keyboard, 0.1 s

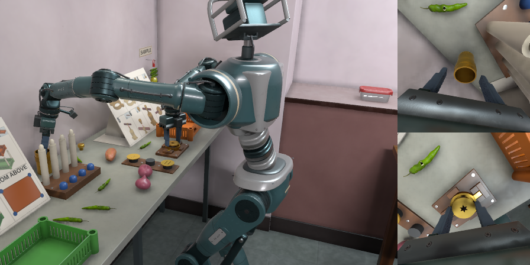R -94 598 1431, 0 100 0, 72 0 69, 51. L -549 542 1215, -23 97 -8, 35 1 -94, 76. Base. Camera 642, 1 36 93, 100 -3 0

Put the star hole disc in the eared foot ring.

R> f3 x10 L> a2 f11 s2
